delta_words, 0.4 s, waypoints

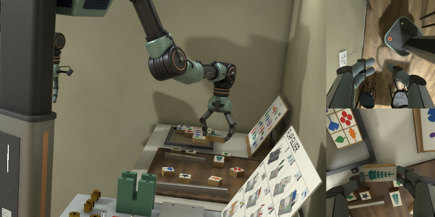R 241 483 1838, 0 100 0, 93 0 -36, 68, tips 0 -43 146, 12 41 147, -12 41 147. L -410 441 2005, -1 100 0, 1 0 -100, 25, tips 0 22 145, 12 -21 146, -12 -21 146. Base. Camera 560, 2 21 98, 100 -9 0

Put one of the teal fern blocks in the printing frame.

R left 50 down 10 away 65 ccw 14 close 15t500508499i500495500m500494500 L right 0 ccw 1 open 1t500500500i500500500m500500500 B501500500
